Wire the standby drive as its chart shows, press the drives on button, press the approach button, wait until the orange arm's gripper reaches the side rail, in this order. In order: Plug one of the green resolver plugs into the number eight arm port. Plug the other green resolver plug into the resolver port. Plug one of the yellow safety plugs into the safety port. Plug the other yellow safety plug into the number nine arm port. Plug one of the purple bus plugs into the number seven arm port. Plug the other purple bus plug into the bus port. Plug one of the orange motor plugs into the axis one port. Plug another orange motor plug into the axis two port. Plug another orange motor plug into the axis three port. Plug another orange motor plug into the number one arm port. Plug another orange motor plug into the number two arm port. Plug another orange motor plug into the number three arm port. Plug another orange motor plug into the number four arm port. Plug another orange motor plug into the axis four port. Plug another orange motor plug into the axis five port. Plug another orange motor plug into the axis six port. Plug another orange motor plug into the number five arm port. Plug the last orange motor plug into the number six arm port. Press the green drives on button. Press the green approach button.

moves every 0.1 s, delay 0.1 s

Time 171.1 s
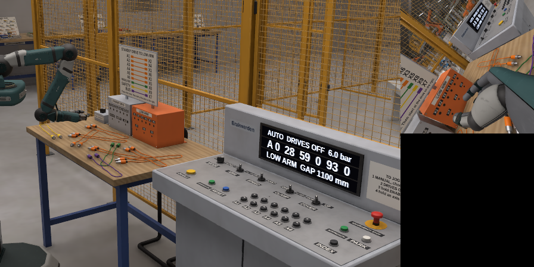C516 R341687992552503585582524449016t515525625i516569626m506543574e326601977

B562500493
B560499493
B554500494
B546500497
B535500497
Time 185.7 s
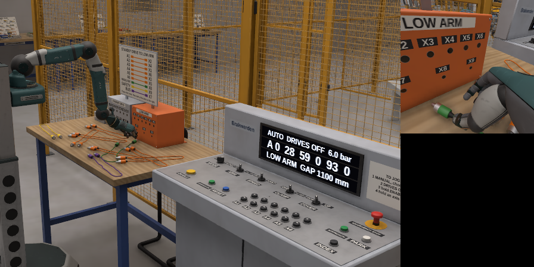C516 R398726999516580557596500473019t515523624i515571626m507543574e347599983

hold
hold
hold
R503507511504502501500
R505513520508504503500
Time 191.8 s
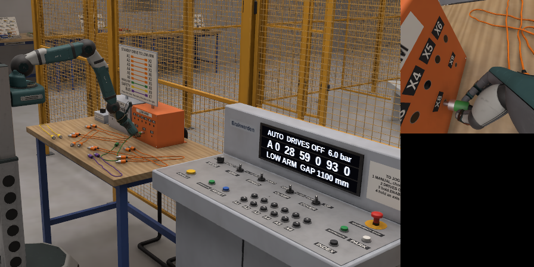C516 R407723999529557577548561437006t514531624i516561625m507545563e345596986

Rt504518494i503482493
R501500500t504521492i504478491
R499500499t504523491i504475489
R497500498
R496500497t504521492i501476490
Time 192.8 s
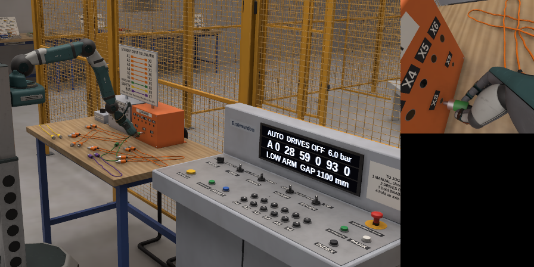C516 R406723999529557577548561437007t516531624i516561625m507545563e345595985

R500500500500501501500
R501500501502505505500
R502499502503508507500t500511497i501490497
R503499502
R503500502
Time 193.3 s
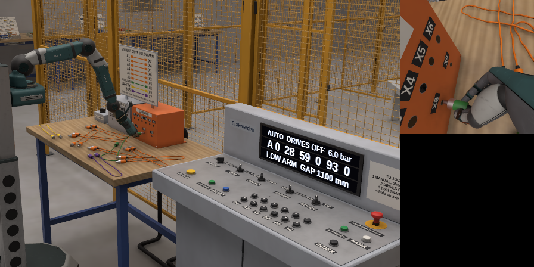C516 R406723999531557576539565435007t516531624i516561625m507545563e345595986

R503500502
R503499502
R502500501500501501500
hold
R501500500500500500500
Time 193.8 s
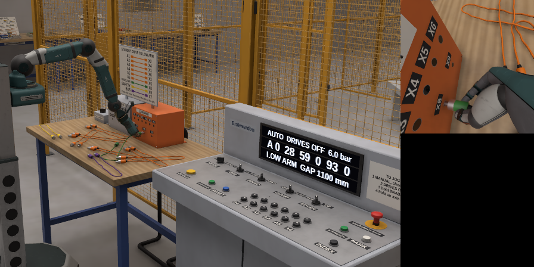C516 R408723999531557576538566435007t515531624i515561625m507545563e345595986

hold
Rt503513496i502487496
R502499502t503516495i503484495
R504499504i503484494
R505499505t503519494i503480493
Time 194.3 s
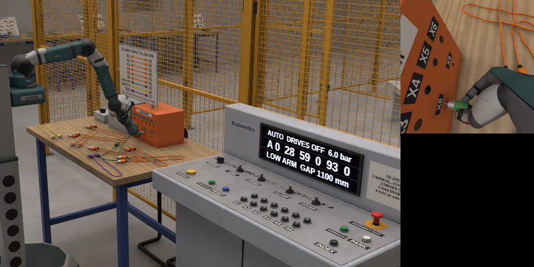C516 R408723999530557576538566435006t515532624i516561626m507545563e345595986

R506499506t504522492i504476490
R507500506t504526489i505473488
R508499507t505529488i506469486
R509499508t506532486i507466483
R510499508501500499500t508534484i508463480
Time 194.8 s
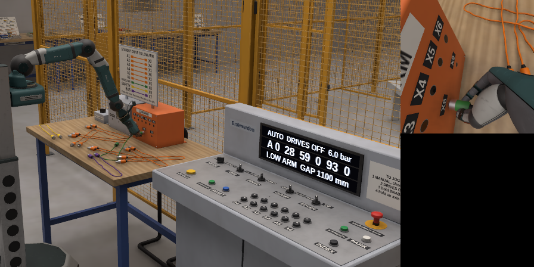C516 R410723999530557576538566435004t513534623i515561626m507545563e345596986

R508499507
Rt507534483
R504498504
R501498502
R499499500500500499500
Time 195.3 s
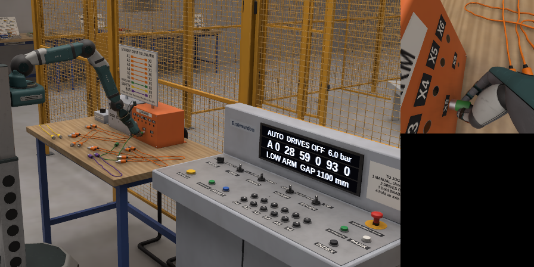C516 R410723999530557576538566435004t513534623i515562626m507545563e345597986

R498499498
R498499498
R498500499
hold
hold
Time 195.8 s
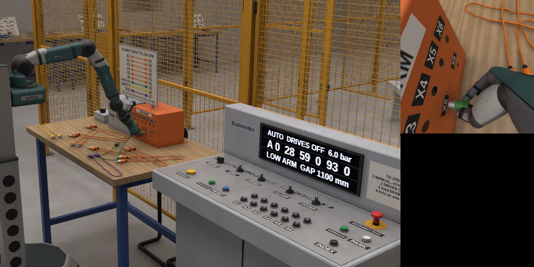C516 R410723999531557576539566436004t514534623i515561626m507545563e345596986

hold
hold
hold
hold
hold
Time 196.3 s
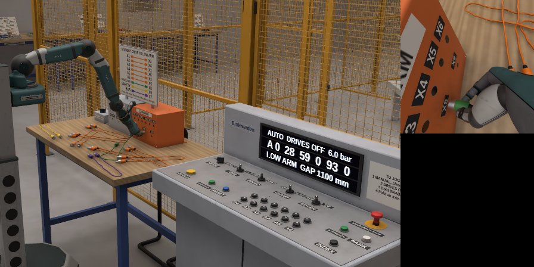C516 R410723999531557576539566436004t514534624i515561626m507545563e345596986

Rt504534483
hold
hold
hold
hold
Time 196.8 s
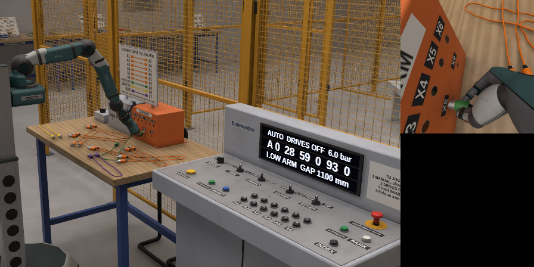C516 R410723999531557576539566436004t514534623i515561626m507545563e345596986

hold
hold
hold
hold
hold
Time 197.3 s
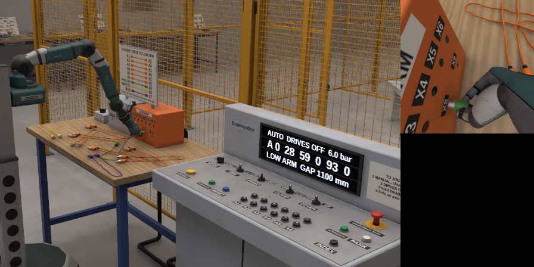C516 R410723999531557576539566436004t514534623i515561626m507545563e345596986

hold
hold
hold
hold
hold
